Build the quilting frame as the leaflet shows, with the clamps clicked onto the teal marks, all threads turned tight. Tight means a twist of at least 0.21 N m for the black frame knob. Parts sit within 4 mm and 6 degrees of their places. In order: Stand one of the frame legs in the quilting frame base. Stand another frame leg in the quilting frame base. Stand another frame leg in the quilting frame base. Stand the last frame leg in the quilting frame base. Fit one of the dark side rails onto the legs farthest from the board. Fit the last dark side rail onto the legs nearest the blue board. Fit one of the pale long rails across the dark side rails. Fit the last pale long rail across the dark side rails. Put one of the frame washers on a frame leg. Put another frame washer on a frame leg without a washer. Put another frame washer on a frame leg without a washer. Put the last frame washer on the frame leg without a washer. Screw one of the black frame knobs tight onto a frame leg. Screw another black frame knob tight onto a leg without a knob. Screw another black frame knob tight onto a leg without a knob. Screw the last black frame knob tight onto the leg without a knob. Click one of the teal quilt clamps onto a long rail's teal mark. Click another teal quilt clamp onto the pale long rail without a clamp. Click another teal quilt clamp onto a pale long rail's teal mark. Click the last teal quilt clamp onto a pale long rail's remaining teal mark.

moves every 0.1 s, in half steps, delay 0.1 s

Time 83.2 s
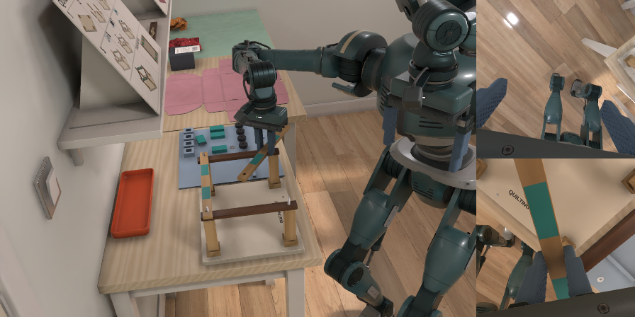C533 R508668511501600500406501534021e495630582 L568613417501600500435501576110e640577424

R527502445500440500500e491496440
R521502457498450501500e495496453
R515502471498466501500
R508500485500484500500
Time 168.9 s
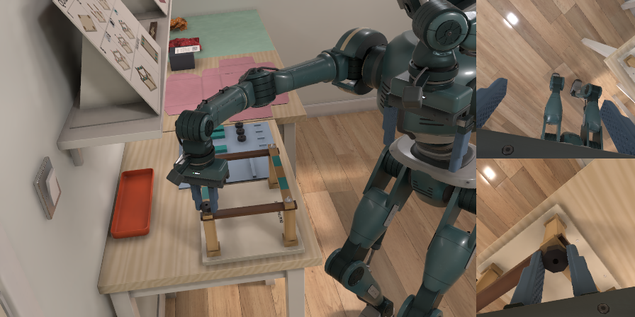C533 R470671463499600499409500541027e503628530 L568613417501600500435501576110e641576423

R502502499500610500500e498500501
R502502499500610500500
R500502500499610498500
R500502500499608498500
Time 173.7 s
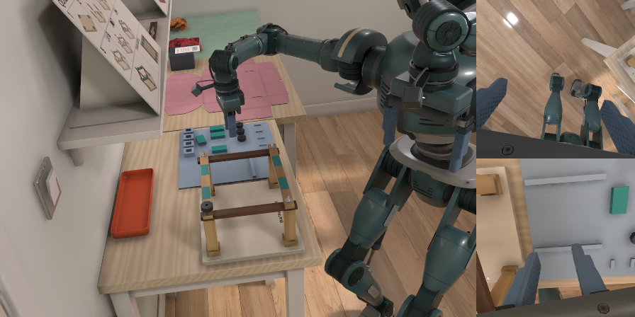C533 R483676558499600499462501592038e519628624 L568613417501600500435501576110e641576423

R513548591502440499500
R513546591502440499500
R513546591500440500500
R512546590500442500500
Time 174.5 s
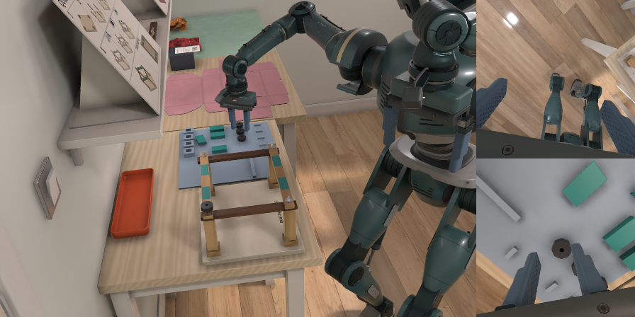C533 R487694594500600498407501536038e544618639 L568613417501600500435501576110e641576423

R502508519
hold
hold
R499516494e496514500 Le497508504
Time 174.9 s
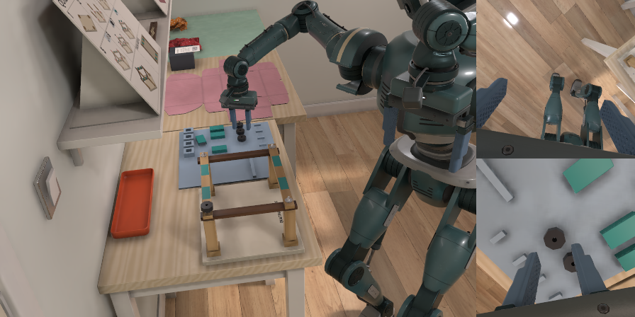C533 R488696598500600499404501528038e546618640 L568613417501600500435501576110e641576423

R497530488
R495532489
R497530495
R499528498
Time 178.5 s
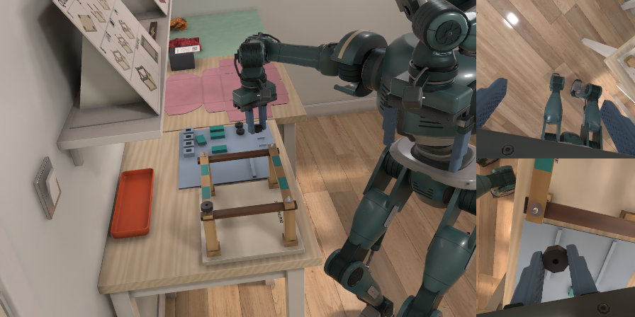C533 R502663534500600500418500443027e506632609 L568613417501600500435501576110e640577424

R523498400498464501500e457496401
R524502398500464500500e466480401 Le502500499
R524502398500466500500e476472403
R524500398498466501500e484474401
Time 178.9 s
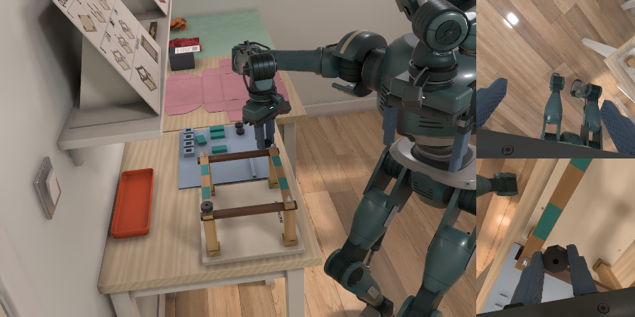C533 R508663509500600500439500421027e495628580 L568613417501600500435501576110e640578424

R524500398497464499500e492472404
R522502398497464499500
R523502400498464501500
R523502400498466501500
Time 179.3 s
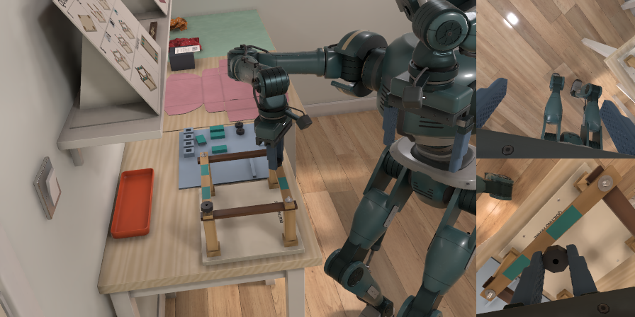C533 R514663487500600500463500407027e494624558 L568613417501600500435501576110e640577424

R522502403498468501500
R516502423498472501500
R512502446499480498500
R505502473
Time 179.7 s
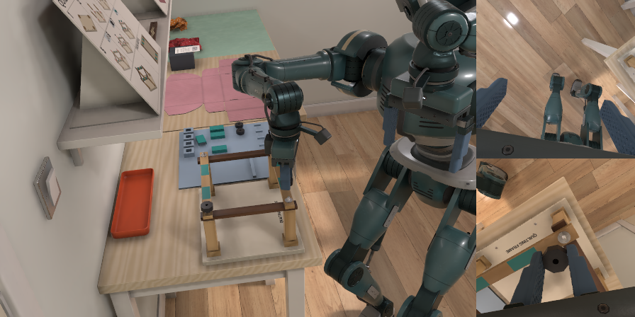C533 R518663469501600500483500401027e498624541 L568613417501600500435501576110e640577424

R501500493498498501500
hold
R498500501
hold
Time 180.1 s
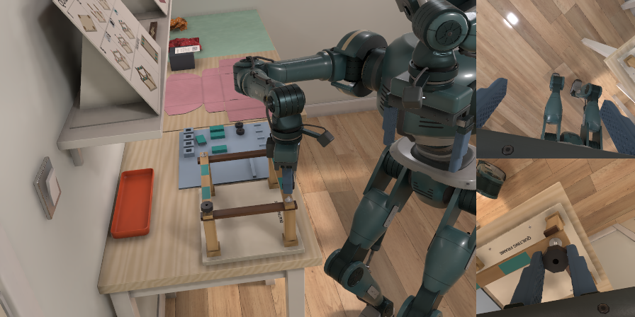C533 R518663468500600499484499401027e498624540 L568613417501600500435501576110e640577424

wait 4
R498504501
R498508501
R500510500
R502512499
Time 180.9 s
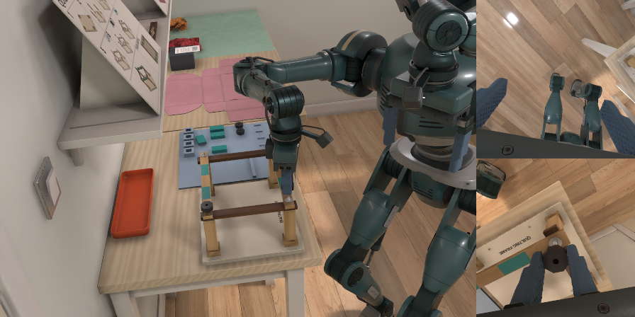C533 R518664469500600499484499401027e498625541 L568613417501600500435501576110e640577424

R502512499
R500510500
R500510500
R500512500
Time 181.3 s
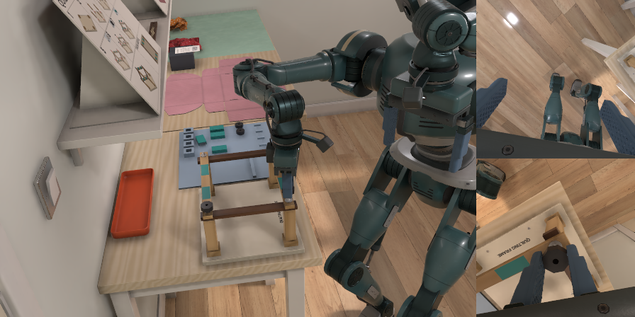C533 R518667468500600499484499401027e498626541 L568613417501600500435501576110e640577424

R500512500
R500510500502500499500
R500510500e501498497
R500512500e500498500
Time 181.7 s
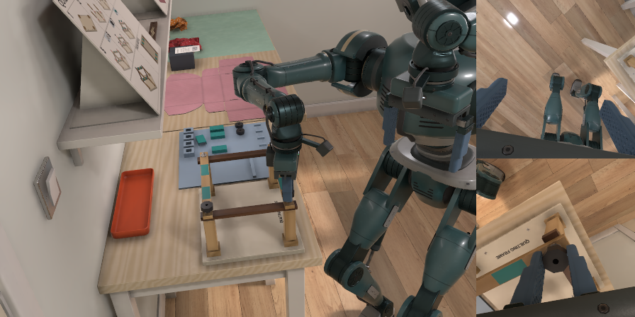C533 R518669468501600500484500401027e498627541 L568613417501600500435501576110e640577424

R500508500
R500500500
hold
hold
hold
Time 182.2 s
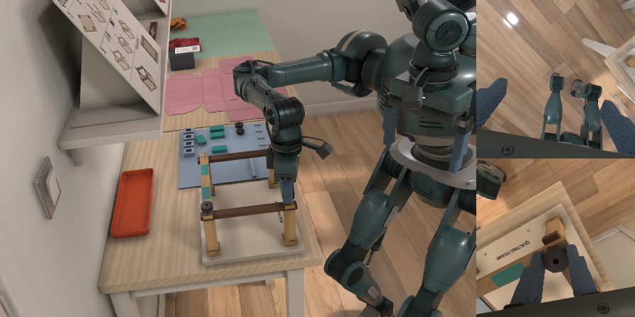C533 R518670468501600500484500401027e498627541 L568613417501600500435501576110e640577424

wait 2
R500500500500510500500
R500500500498528501500
R498500501498562501500
R497500499500594500500
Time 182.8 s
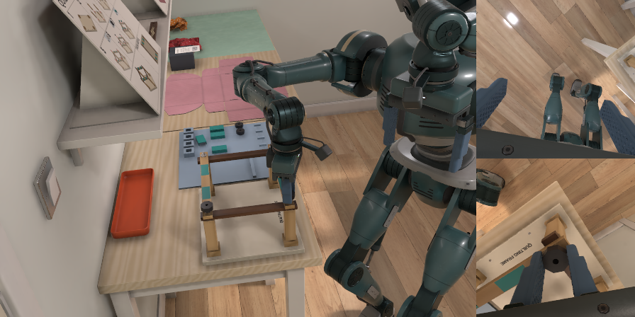C533 R518670469501600499460500408027e498627541 L568613417501600500435501576110e640577424

R499500498500606500500
R499500498501608502500e501492497
R500500500501610502500
R498500501498610501500
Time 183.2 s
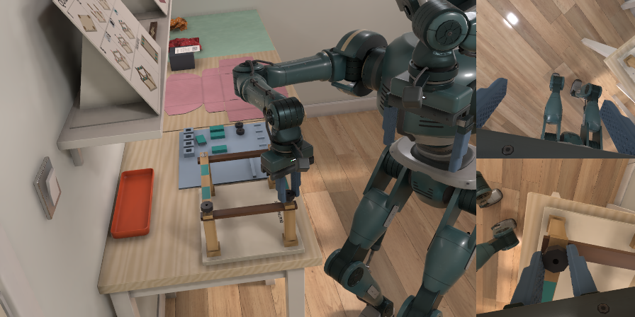C533 R518670468501600500410501457027e498627541 L568613417501600500435501576110e640577424

R498500501500610500500e500496500
R497500499500610500500
R500500500501608502500
R500500500501608502500e501492502
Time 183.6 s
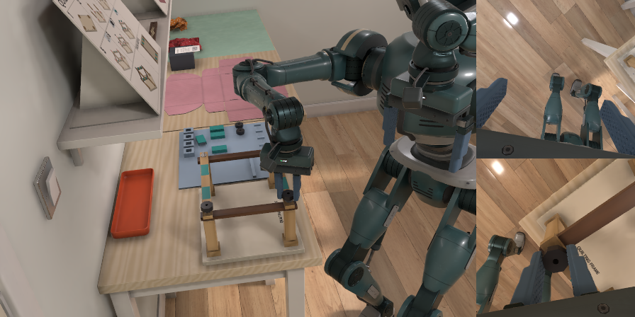C533 R518670468501600499408501539027e498626541 L568613417501600500435501576110e640577424

R498500501501610502500
R498500501500610500500
R498500501500610500500
R500500500500610500500e500492500
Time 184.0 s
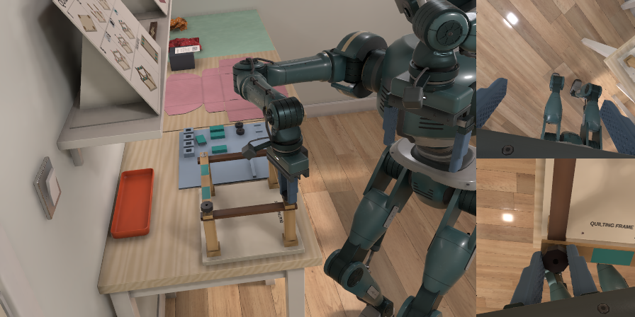C533 R518670468501600499477501597027e498626541 L568613417501600500435501576110e640578424

R500500500500610500500
R500500500500608500500
R500500500500610500500
R500500500500604500500e501490502
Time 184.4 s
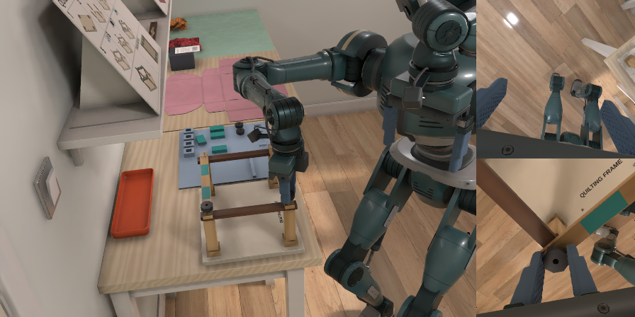C533 R518670469501600499557500582027e498625541 L568613417501600500435501576110e640577424

R500500500500574500500
R500500500500542500500
R500500500500518500500
hold
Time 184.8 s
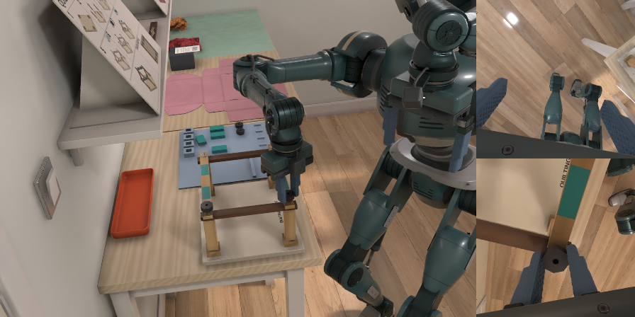C533 R518670469501600499583500555027e498623542 L568613417501600500435501576110e640578424

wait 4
R502500499
hold
hold
R500500500500500500510
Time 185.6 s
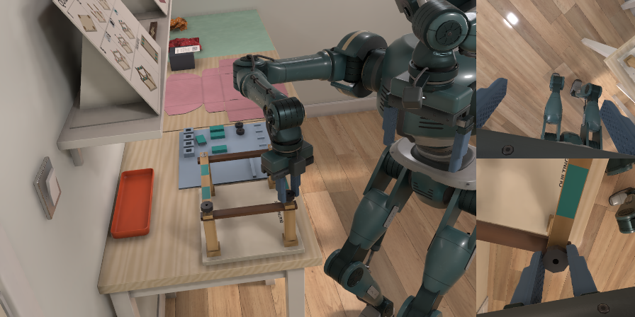C533 R518670469500600499583500555027e498623541 L568613417501600500435501576110e640578424

R500500500500500500508
hold
hold
R500500500500496500500
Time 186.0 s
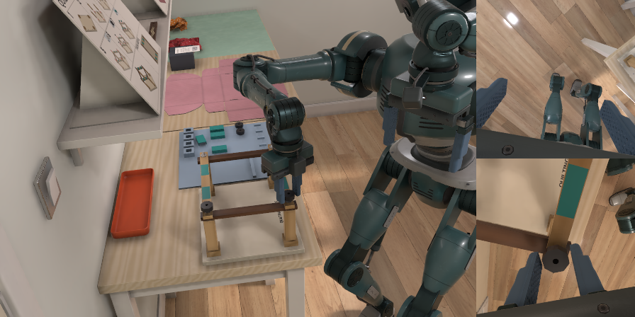C533 R518670469500600500583500555035e498623541 L568613417501600500435501576110e640578424

R500500500500474500500
R500500500500448500500
R500500500500420500500
R500500500500400500500
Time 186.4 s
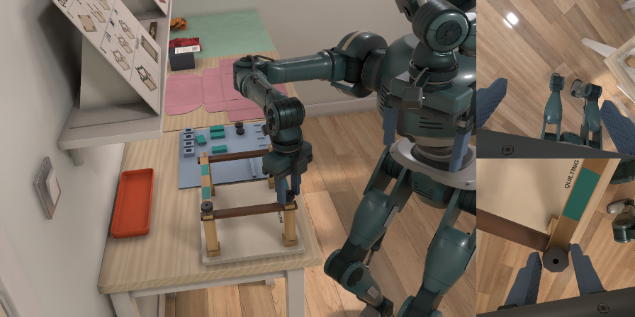C533 R518670469500600499565500576035e498624541 L568613417501600500435501576110e640578424

R500500500500394500500
R500500500500392500500e499500503
R500500500500390500500
R500500500500390500500
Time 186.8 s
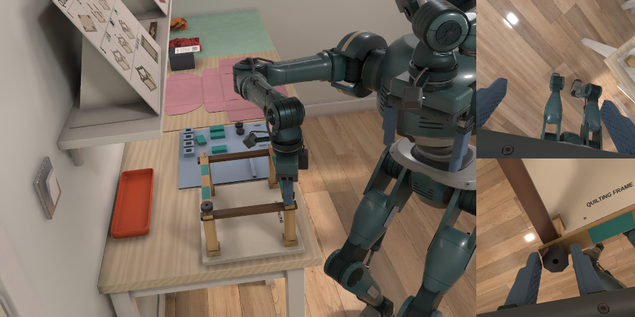C533 R518670469500600499499501600035e498625541 L568613417501600500435501576110e640578424

R500502500500390500500
R500500500500390500500e500500500
R500500500500392500500
R500500500500392500500
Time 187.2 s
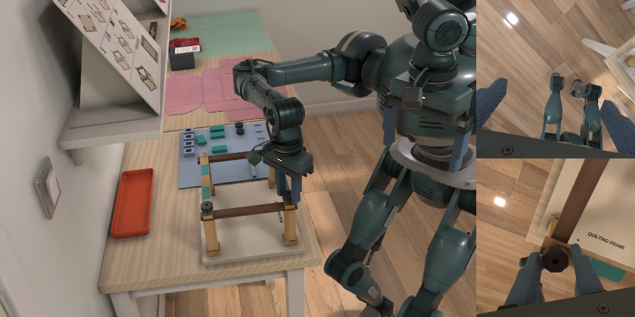C533 R518670469500600499418501558035e498626541 L568613417501600500435501576110e640577424

R500500500500390500500
R500500500500390500500e501498497
R500500500500390500500
R500500500500390500500
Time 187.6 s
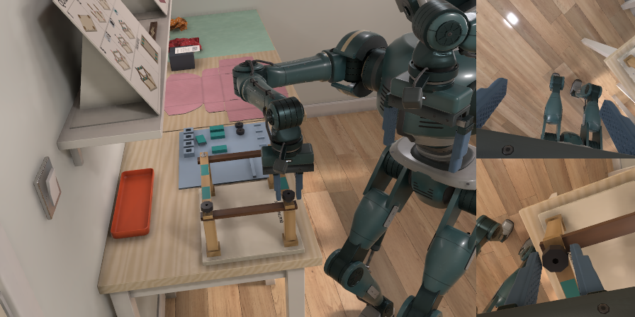C533 R518670469501600499401501489035e498627541 L568613417501600500435501576110e640577424

R500500500500392500500
R500500500498392501500e500496500
R500500500498390501500
R500500500500390500500
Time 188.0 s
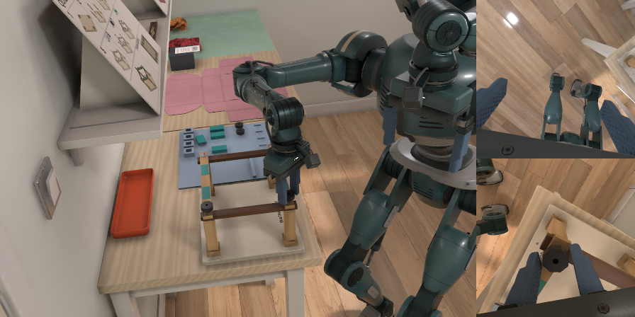C533 R518670469501600499451500413035e498627541 L568613417501600500435501576110e640577424

R500500500500390500500
R500500500500392500500
R500500500500392500500e501498497
R500500500498390501500
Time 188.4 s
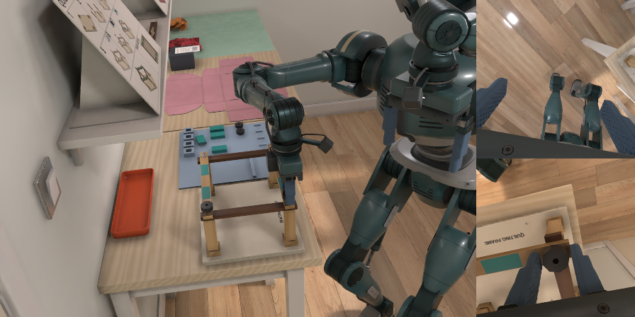C533 R518670469501600500532499405035e498628541 L568613417501600500435501576110e640577424

R500500500498390501500
R500500500500394500500
R500500500500412500500e501496497
R500500500500434500500
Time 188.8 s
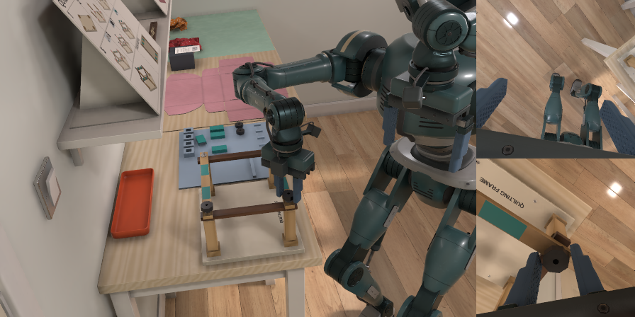C533 R518670468501600499587499450035e498629541 L568613417501600500435501576110e640577424

R500500500500464500500
R500500500500488500500
hold
hold
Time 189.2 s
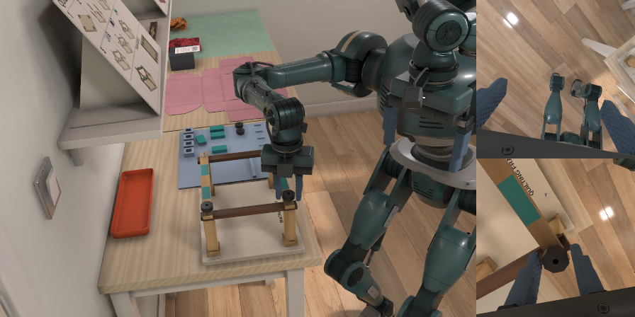C533 R518670468500600499598499480035e498628541 L568613417501600500435501576110e640578424

R500500500500500500465
hold
hold
hold
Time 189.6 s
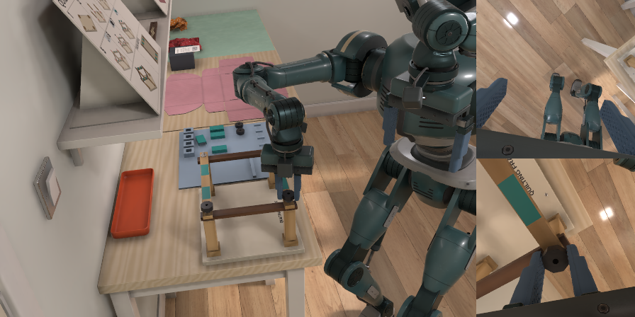C533 R518670468500600499598499480027e498628541 L568613417501600500435501576110e640578424

R500500500500506500500
R500500500500528500500
R500500500500552500500
R500500500500580500500
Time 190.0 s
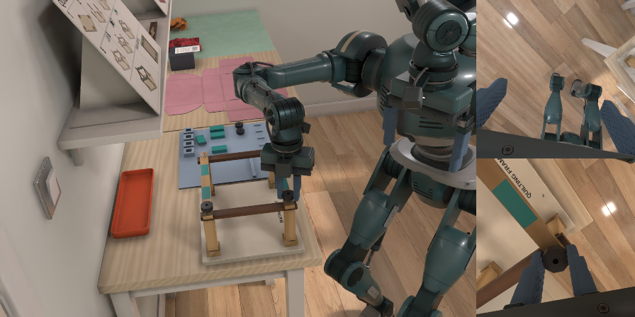C533 R518670468501600499592499460027e498628541 L568613417501600500435501576110e640578424

R500500500500600500500e500496500
R500500500500608500500
R500500500500608500500
R500500500500608500500e500498500
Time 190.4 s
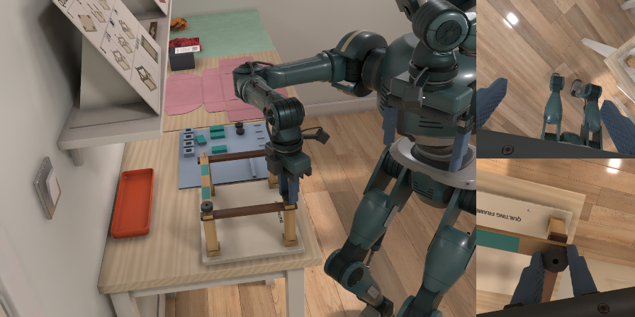C533 R518670469501600499545499411027e498628541 L568613417501600500435501576110e640577424

R500500500500610500500
R500500500500610500500
R500500500500610500500e501494497
R500500500500610500500
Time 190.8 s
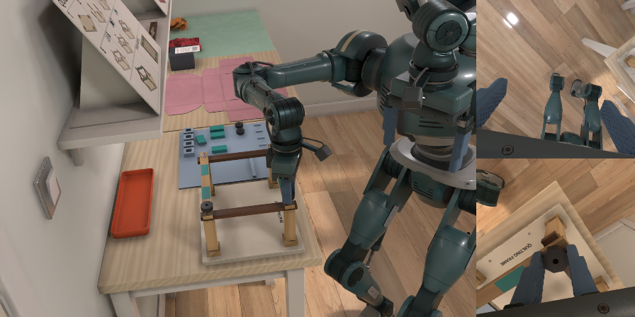C533 R518670469501600499464499407027e498628541 L568613417501600500435501576110e640577424

R500500500500610500500
R500500500500610500500e501494497
R500500500500608500500
R500500500500608500500
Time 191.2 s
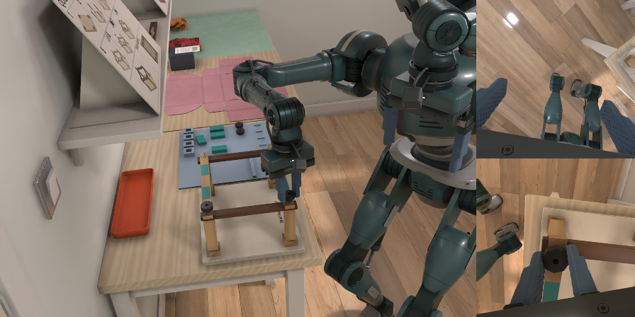C533 R518671469500600499403500474027e498627541 L568613417501600500435501576110e640577424

R500500500500610500500
R500500500500610500500e501494497
R500500500500610500500
R500500500500610500500
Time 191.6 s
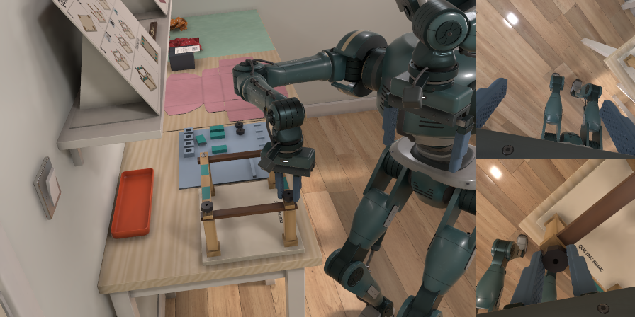C533 R518671468500600499416501555027e498626541 L568613417501600500435501576110e640577424

R500500500500610500500e500496500
R500500500500610500500
R500500500500608500500e501490502
R500500500500608500500
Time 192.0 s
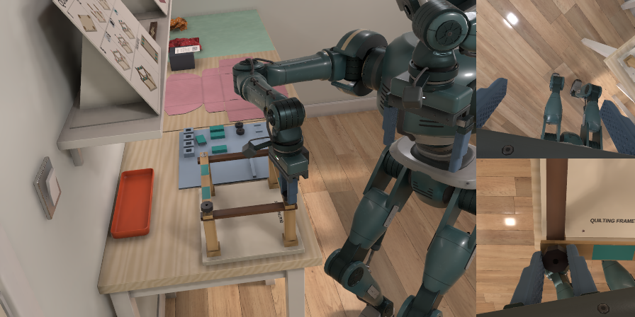C533 R518671469500600499484501599027e498625541 L568613417501600500435501576110e640578424

R500500500500610500500
R500500500500610500500
R500500500500606500500
R500500500500590500500e500494500
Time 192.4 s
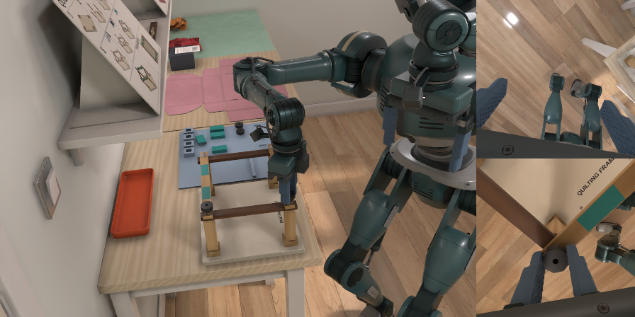C533 R518671469500600500562500578027e498625541 L568613417501600500435501576110e640578424

R500500500500568500500
R500500500500538500500
hold
hold
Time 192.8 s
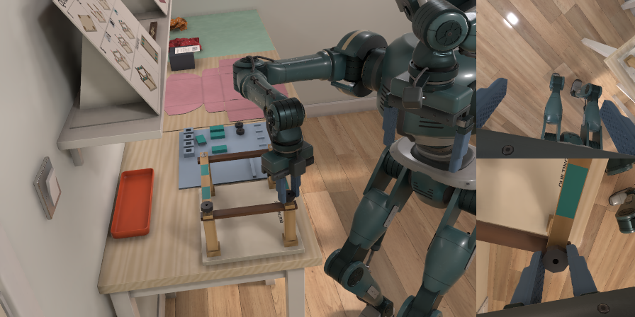C533 R518671469500600500584500554027e498624541 L568613417501600500435501576110e640577424

R500500500500500500510
R500500500500500500508
hold
hold
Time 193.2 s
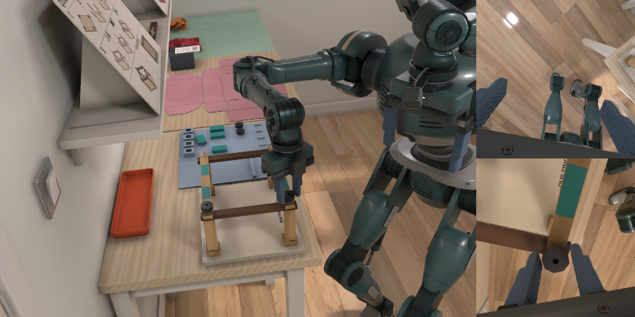C533 R518671469500600500584500554035e498624541 L568613417501600500435501576110e640577424

R500500500500494500500
R500500500500474500500
R500500500500448500500
R500500500500420500500
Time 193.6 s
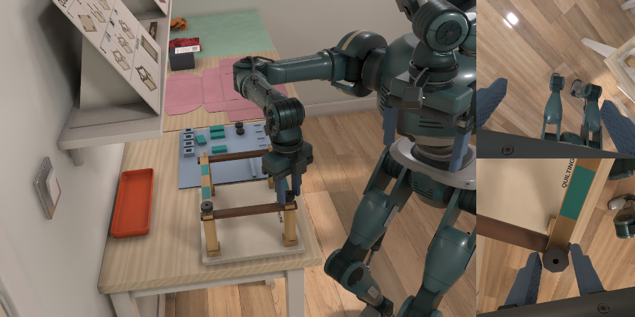C533 R518671469500600500575500566035e498624541 L568613417501600500435501576110e640577424

R500500500500400500500e500502500
R500500500500392500500
R500500500500392500500
R500502500500390500500e500500500
